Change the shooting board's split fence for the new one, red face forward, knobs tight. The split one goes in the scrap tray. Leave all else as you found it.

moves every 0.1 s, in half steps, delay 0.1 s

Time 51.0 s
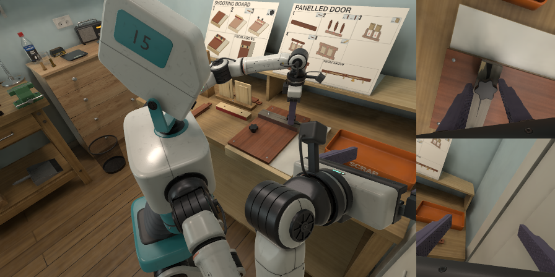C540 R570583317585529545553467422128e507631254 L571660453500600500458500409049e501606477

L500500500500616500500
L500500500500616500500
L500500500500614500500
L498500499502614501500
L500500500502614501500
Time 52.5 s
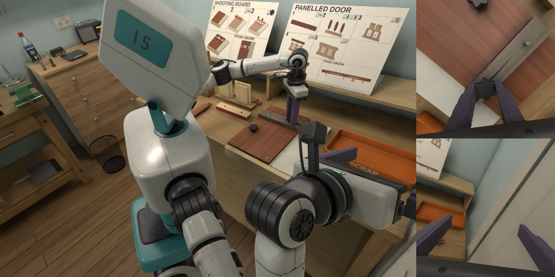C540 R570583317585529545553467422128e507631254 L571660453500600500488500599036e502609477

L500500500502492501500
L500500500502452501500
L500500500500410500500
L500500500500390500500
L500500500500386500500
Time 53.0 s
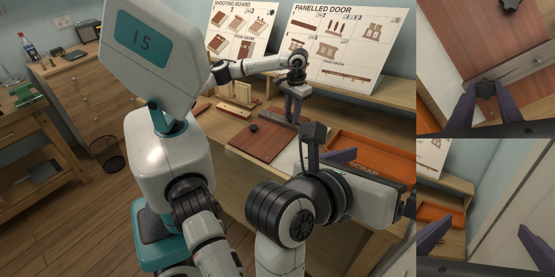C540 R570583317585529545553467422128e507631254 L571660453500600500445500584035e502608477

L500500500500384500500
L500500500500384500500
L500500500500386500500
L500500500500386500500
L500500500500384500500e498490499
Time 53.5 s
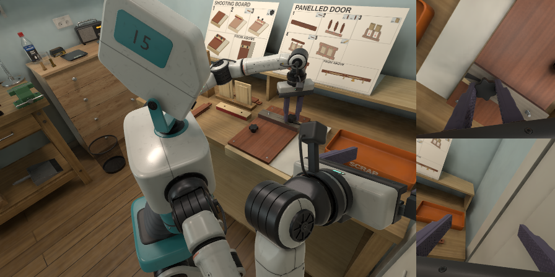C540 R570583317585529545553467422128e507631254 L571660453500600500401500490035e501608477

L500500500500384500500
L500500500500386500500
L500500500500386500500
L500500500500386500500
L500500500500384500500
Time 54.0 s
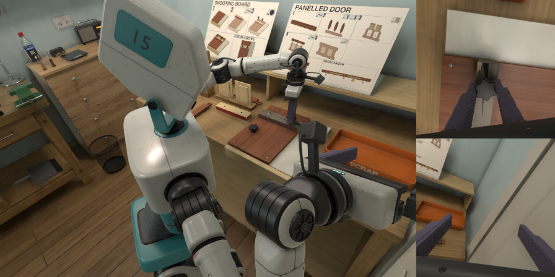C540 R570583317585529545553467422128e507631254 L571660453500600500463500407035e501606477

L500500500500384500500
L502500501500386500500
L502500501500386500500
L502500501501384498500
L500500500501384498500
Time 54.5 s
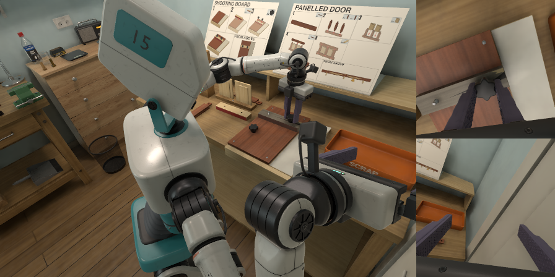C540 R570583317585529545553467422128e507631254 L571660453500600500565500424035e501605477

L500500500500386500500
L500500500500386500500
L502500501501386498500
L500500500501386498500
L500500500500392500514
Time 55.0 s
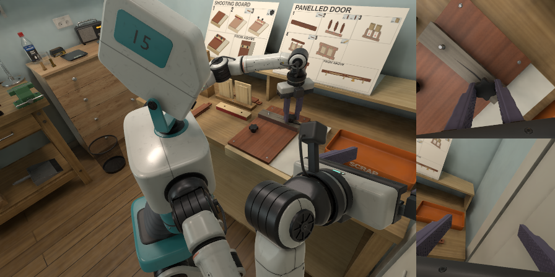C540 R570583317585529545553467422128e507631254 L571660453500600500597500523035e501604477

L500500500500432500500
hold
hold
hold
hold
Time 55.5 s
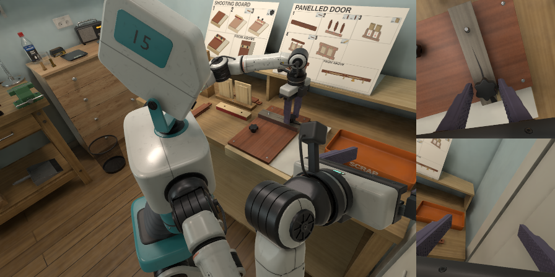C540 R570583317585529545553467422128e507631254 L571660453500600500580500560049e501604477

L502500501500508500500
L502500501500548500500
L500500500500592500500
L500500500500610500500
L499500502500614500500
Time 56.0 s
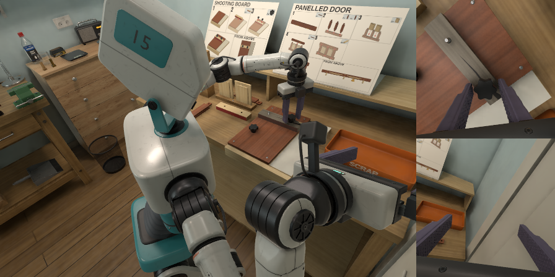C540 R570583317585529545553467422128e507631254 L571660453500600500599500517049e501604477

L500500500500614500500
L500500500500614500500
L500502500500616500500
L500502500501616498500
L500500500501614498500
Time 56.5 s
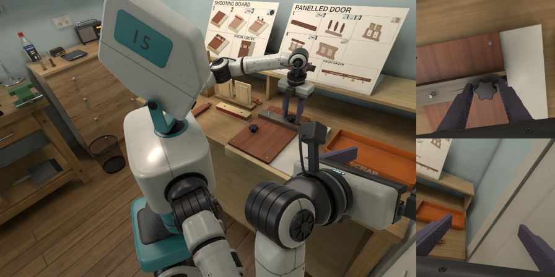C540 R570583317585529545553467422128e507631254 L571660453500600500561500420049e501606477

L500498500500614500500
L500500500500614500500
L500500500500614500500
L500500500502614501500
L500500500502614501500
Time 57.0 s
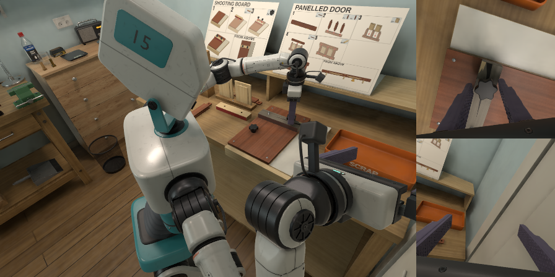C540 R571583317585529545553467422128e507631254 L571660453500600500468500405049e501607477

L500500500500616500500
L500500500499616502500
L500500500499614502500
L500500500500614500500
L500500500500614500500
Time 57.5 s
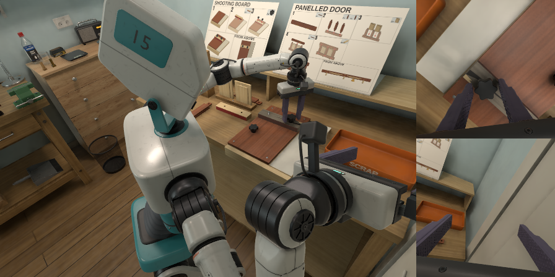C540 R571583317585529545553467422128e507631254 L571660453500600500400500496049e502608477

L500500500500614500500
L500500500500616500500
L500500500502616501500
L500500500502614501500
L500500500500606500477
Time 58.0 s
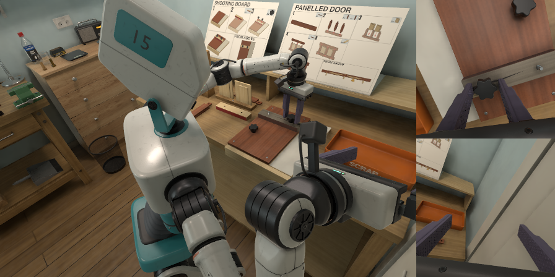C540 R570583317585529545553467422128e507631254 L571660453500600501450500587049e502608477

L500500500500566500500
L500500500500522500500
hold
L500500500500500500500
hold
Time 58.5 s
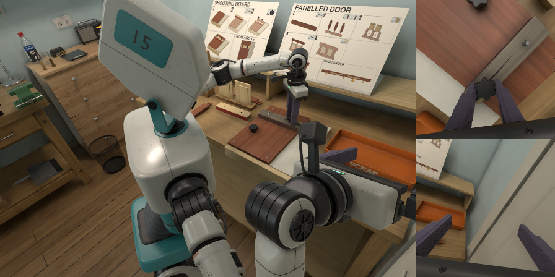C540 R570583317585529545553467422128e507631254 L571660453500600500488500599035e502609477

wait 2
L500500500500452500500
L500500500500404500500
L500500500500386500500
L500500500500384500500
L500500500500386500500e496492501
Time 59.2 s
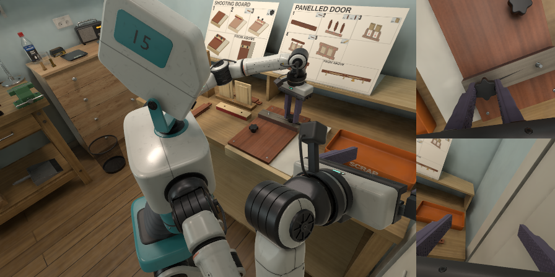C540 R570583317585529545553467422128e507631254 L571660453500600501436500577035e502608477

L500500500500386500500
L500500500501386498500
L500500500501386498500
L500500500501384498500
L500500500501384498500
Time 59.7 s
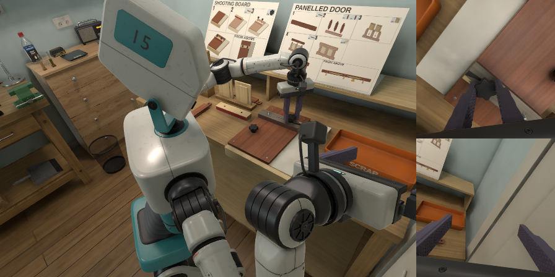C540 R571583317585529545553467422128e507631254 L571660453500600500402500479035e502607477

L502500501501386498500
L502500501501386498500
L502500501501384498500
L502500501501384498500
L502500501501386498500
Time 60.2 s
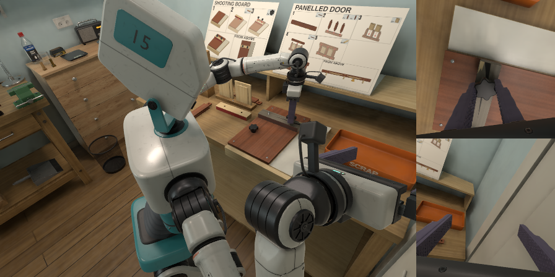C540 R570583317585529545553467422128e507631254 L571660453500600500474500404035e501606477

L502500501501386498500
L502500501502384499500
L502500501502384499500
L502500501501386498500
L501500502502386501500
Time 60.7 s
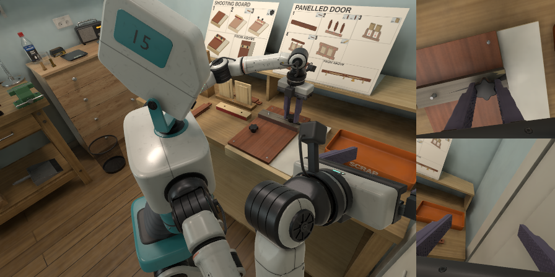C540 R570583317585529545553467422128e507631254 L571660453500600500574500432035e501606477

L501500502502384501500e497488497
L501500502500384500500
L499500502502386501500
L499500502502394501514
L499500502500434500500
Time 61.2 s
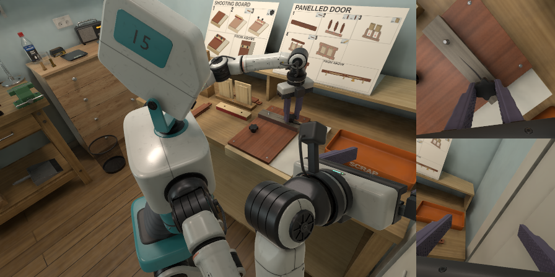C540 R570583316585529545553467422128e507631254 L571660453500600500594500534035e501604477

L499500502502476501500
hold
L501500498500508500500
L501500498500550500500
L500502500500592500500
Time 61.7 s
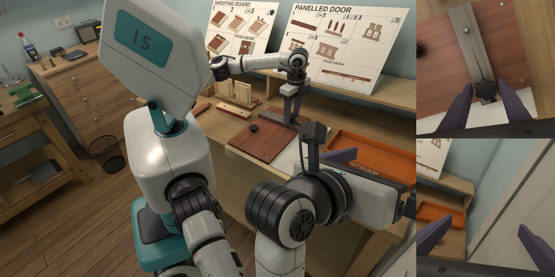C540 R571583317585529545553467422128e507631254 L571660453500600500581500558049e501603477

L500502500500612500500
L500500500500614500500
L500498500500614500500
L500500500500616500500
L500500500500616500500
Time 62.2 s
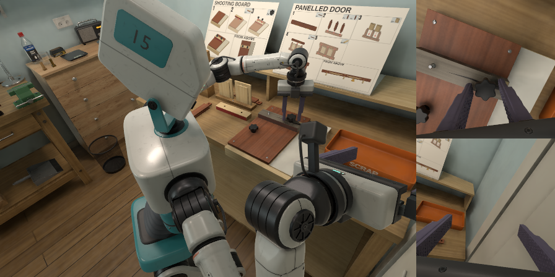C540 R570583317585529545553467422128e507631254 L571660453500600500593500464049e501605477

L500500500502614501500
L500500500502614501500
L500500500500614500500
L500500500500614500500
L500500500500614500500
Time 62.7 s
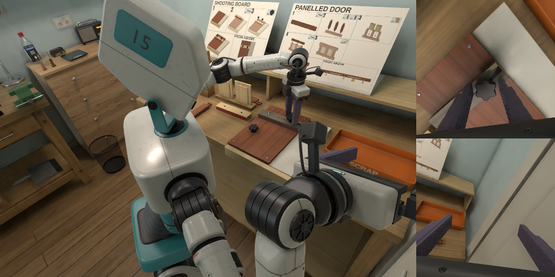C540 R571583317585529545553467422128e507631254 L571660453500600501511501401049e501606477

L500500500500614500500
L500500500500614500500
L500500500500616500500
L500500500501616502500
L500500500501614502500
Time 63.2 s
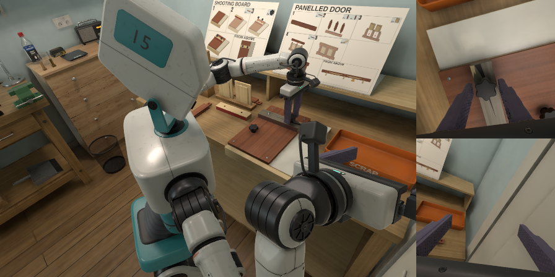C540 R570583317585529545553467422128e507631254 L571660453501600500417501445049e501607477

L500502500500614500500
L500502500500614500500
L500500500500614500500
L500498500500616500500
L500500500500616500500
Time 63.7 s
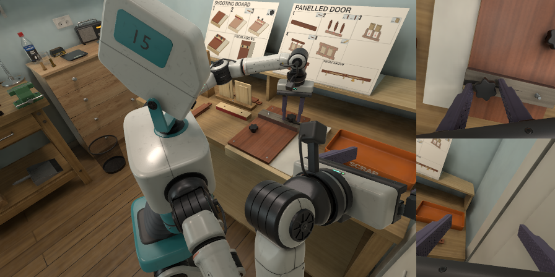C540 R570583317585529545553467422128e507631254 L571660453500600500412500548049e501608477

L500500500502614501500
L500500500502606501477
L500500500500566500500
L500500500500522500500
hold
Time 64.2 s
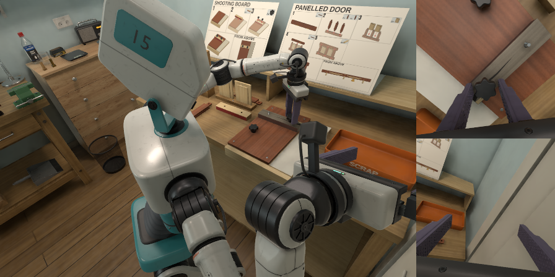C540 R570583317585529545553467422128e507631254 L571660453500600500487500599039e502608477

L500500500500492500500
L500500500500452500500
L500500500500410500500
L500500500500392500500
L500500500500390500500
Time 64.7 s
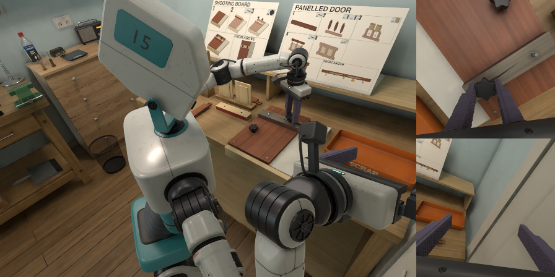C540 R570583317585529545553467422128e507631254 L571660453500600500455500589035e502608477

L500500500500390500500
L500500500500388500500
L500500500500388500500
L500500500500388500500
L500500500500388500500e496492501
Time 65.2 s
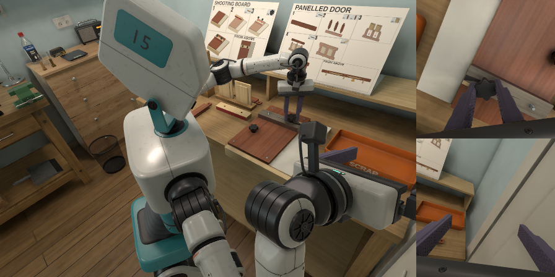C540 R570583317585529545553467422128e507631254 L571660453500600501400500505035e502608477

L500500500501388498500
L500500500501388498500
L502500501501388498500
L502500501501390498500
L502500501501390498500
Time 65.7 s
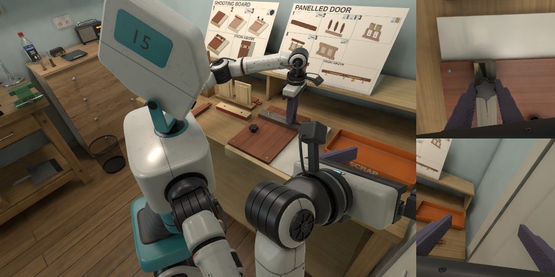C540 R570583317585529545553467422128e507631254 L571660453500600500448500415035e501606477

L502500501501388498500
L502500501501388498500
L502500501501388498500
L502500501501388498500
L502500501501388498500
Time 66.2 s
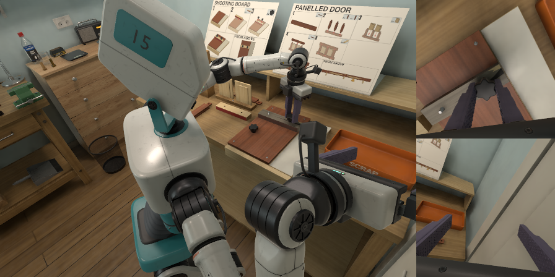C540 R570583317585529545553467422128e507631254 L571660453500600500548500412035e501606477

L502500501501388498500
L502500501501388498500
L501498502502396499500
L501496502502436499500
L500494500500478500500
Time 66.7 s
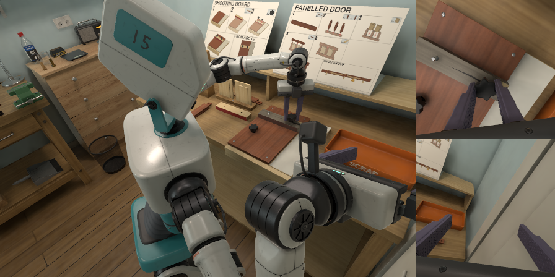C540 R570583317585529545553467422128e507631254 L571660453500600500600500497035e501605477

L500494500
hold
hold
hold
L498486499
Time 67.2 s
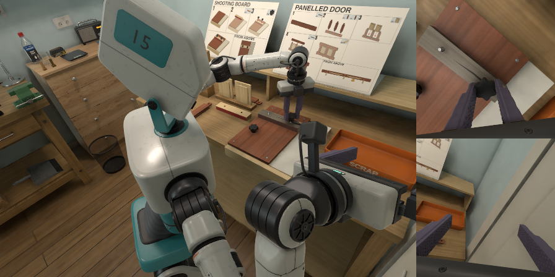C540 R570583317585529545553467422128e507631254 L571659453500600500600500507035e501604477

L495474497500504500500
L485476486500516500500
L470486473500530500500
L449496458500550500500e481490526
L434504443499566502500
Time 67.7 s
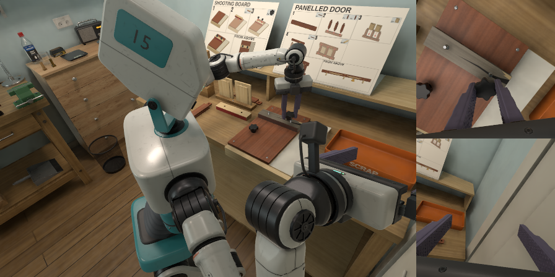C540 R571583317585529545553467422128e507631254 L566654448501600500600499490035e499602478

L428510437499570502500
L431514440499568502500
L448524455499552502500
L466536470499532502500
L485544486499516502500
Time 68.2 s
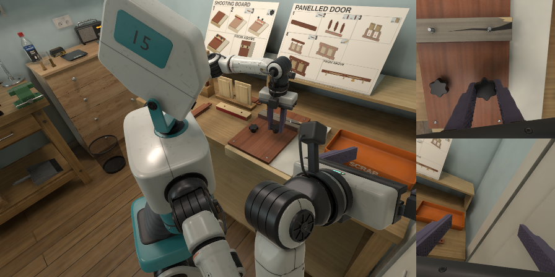C540 R570583317585529545553467422128e507631254 L550658434501600501578500438035e495602484

L495544495
L500532500
L500520500498500499523
L500508500
L500502500500500500500
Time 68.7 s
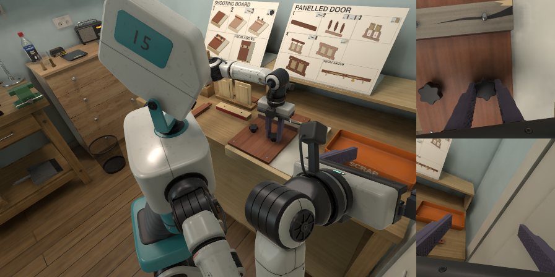C540 R570583317585529545553467422128e507631254 L548667433500600500576500434035e495607486

hold
L500500500
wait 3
L500484500500508500506
L501466502500518500500
L502448507499530498500
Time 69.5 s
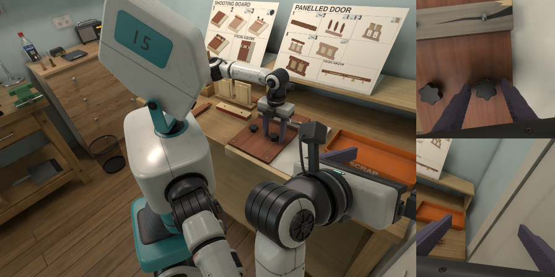C540 R571583317585529545553467422128e507631254 L548666433500600500574500433058e495607486

L503440513496544493500
L505450528490556485500
L509468544484562475500
L512486555482564468500
L513496559483564462500
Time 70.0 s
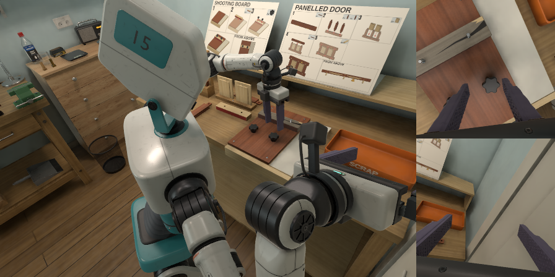C540 R571583316585529545553467422128e507631254 L550653439511599491537488408064e488605493

L513500559487564457500
L513498561490562454500
L513496561494560453500
L511498561497558450500
L511500559500554446500
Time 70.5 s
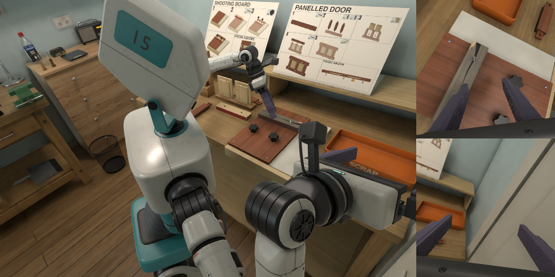C540 R570583317584529545553467422128e507631254 L553652456536587466472475407064e465619510

L508502554504550447500
L506506539507538458500
L505510522507524473500
L502508509506512487500
hold
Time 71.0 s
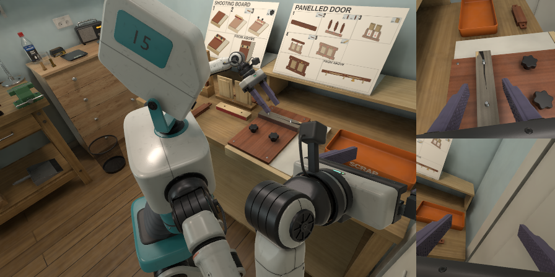C540 R570583317584529545553467422128e507631254 L555653468552570450432499427064e450628515

hold
hold
L503512495499500502500e500498500
L506526491e504500499
L507532489
L507534489
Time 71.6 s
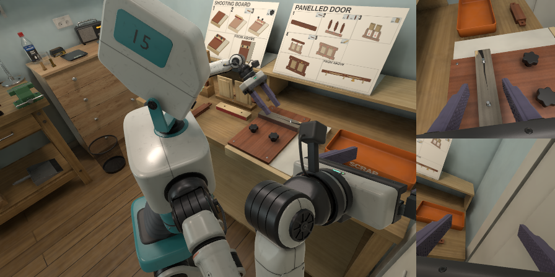C540 R570583317585529545553467422128e507631254 L556656467552570450431500428064e450628515

L509532490
L508532492
L508526492
L506522493
L503512497
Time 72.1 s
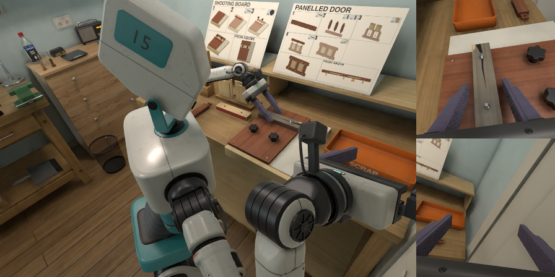C540 R570583317585529545553467422128e507631254 L558665465551570450431500428064e451631514

hold
L500500500
L500500500499500502466
hold
L500500500500500500500
